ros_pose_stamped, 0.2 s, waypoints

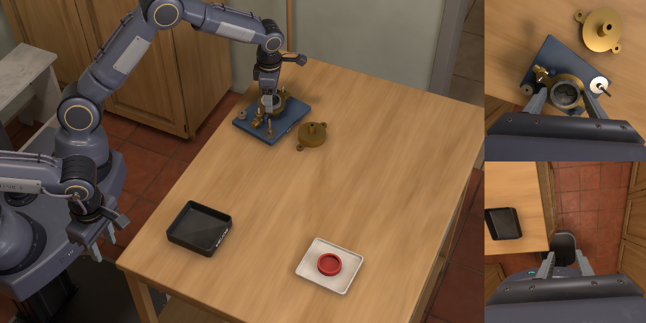R 364 -128 238, 0 0 -100, 0 -100 0, 40. L 408 580 77, 0 0 -100, 30 -95 0, 72. Base. Camera 1070 -698 1408, -35 57 -74, 89 46 -6
right_pose: {position: {x: 0.3640, y: -0.1284, z: 0.2382}, orientation: {x: -1.000, y: 0.000, z: -0.002, w: 0.001}}
right_gripper: {position: 0.0400}
left_pose: {position: {x: 0.4080, y: 0.5803, z: 0.0775}, orientation: {x: 0.988, y: 0.152, z: 0.001, w: 0.001}}
left_gripper: {position: 0.0716}
base: {forward: 0.0000, left: 0.0000, turn_left: 0.000}

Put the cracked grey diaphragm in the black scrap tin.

left_pose: {position: {x: 0.4080, y: 0.5806, z: 0.0780}, orientation: {x: 0.988, y: 0.152, z: 0.000, w: 0.001}}
left_gripper: {position: 0.0546}
